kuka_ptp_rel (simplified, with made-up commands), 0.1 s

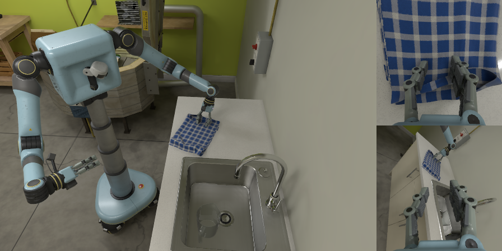R joints 31 24 74 101 -111 49, 473 -209 1208, -19 95 -25, 55 31 77, 41. L joints 5 46 65 69 -82 90, 368 513 928, 6 -38 -92, -93 -36 9, 43. Torso joints 661. Camera 1243 -339 2031, -56 47 -68, 65 76 -1

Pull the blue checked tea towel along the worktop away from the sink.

L: PTP_REL {A1 0.08, A2 0.20, A3 -0.53, A4 0.23, A5 0.04, A6 -0.50}
